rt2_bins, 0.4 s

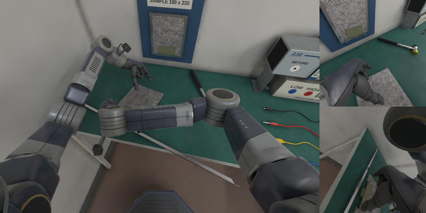R 431 181 61, 44 -24 -87, 47 88 0, 60, tips 15 -5 124, 15 96 127, 6 43 74, -10 40 67, -22 39 60. L 624 90 72, -44 -36 -82, -81 54 20, 62, tips 15 6 124, 15 -100 125, 6 -43 74, -10 -41 66, -21 -39 59. Base. Head 1 53. Camera 109 2 563, 60 1 -80, 2 -100 0

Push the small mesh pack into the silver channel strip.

0 123 127 104 128 128 131 95 128 128 128 128 128 128 128 128 128 128 128 128 128 128 128 126 122 106 128 128 128 88 128 128 128 128 128 128 128 128 128 128 128 128 128 128 128 128 128 128 128 128
